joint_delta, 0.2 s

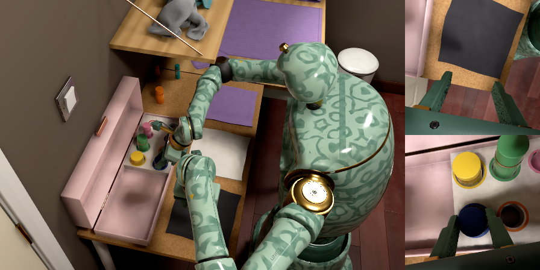R joints 95 9 -89 97 82 -104 115, 570 36 50, 50 6 -86, 11 -99 -1, 39. L joints 110 70 -71 133 150 -119 18, 390 251 182, 1 -16 -99, -100 -1 -1, 60. Torso joints 190. Base. Camera 275 775 1113, 13 -63 -76, -98 -22 2

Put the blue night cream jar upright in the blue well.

R501499502497507500497512 B500500500
